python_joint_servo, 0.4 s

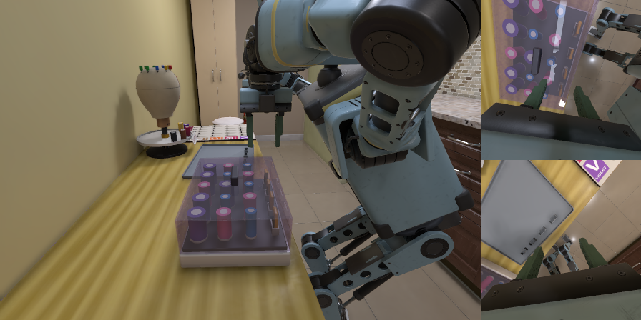R joints 143 67 -78 119 -68 112 -95, 401 -327 219, 0 0 -100, -47 -88 0, 70. L joints 16 127 52 133 135 -85 -18, 322 240 237, 1 0 -100, -99 -16 -1, 53. Torso joints 312. Base. Camera 293 790 414, 14 -92 -38, -99 -15 -2
right.servo_j([2.493, 1.172, -1.366, 2.074, -1.179, 1.950, -1.655])
right.gripper.move(0.070)
left.servo_j([0.281, 2.210, 0.904, 2.314, 2.350, -1.488, -0.314])
left.gripper.move(0.053)
torso.move(0.312)
base.move(0.000, 0.000, 0.000)

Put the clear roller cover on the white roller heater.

left.servo_j([0.319, 2.192, 0.915, 2.347, 2.386, -1.506, -0.292])
